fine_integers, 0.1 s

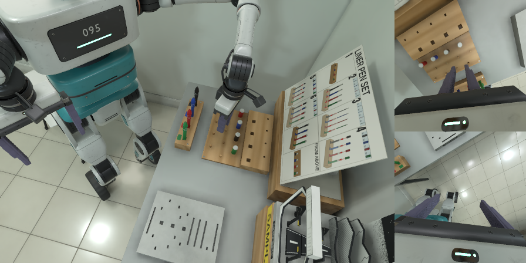R 297 -224 262, 0 0 -100, 0 -100 0, 128. L 466 239 121, -1 0 -100, 29 -96 0, 29. Base. Camera 747 -195 817, -38 41 -83, 66 75 7
29738,-22438,26151,-31409,6,-12,12800,46556,23915,12072,31054,4629,-123,2859,0,0,0

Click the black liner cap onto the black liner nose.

29740,-22445,26148,-31413,6,-6,12800,48711,27804,9772,30412,7994,53,2859,-4,0,2
